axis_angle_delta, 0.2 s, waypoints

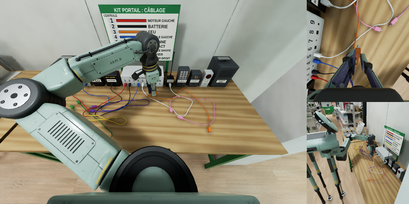R 629 2 114, 2 -8 -100, -95 -33 0, 14. Base. Head 0 50. Camera 233 0 505, 64 0 -77, 0 -100 0

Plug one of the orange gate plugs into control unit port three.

position: 2.0 3.0 0.0; rotation: 0.03 0.00 1.00 15.0; gripper: 0.0
base: -0.1 0.0 0.0
head: -0.3 -0.2
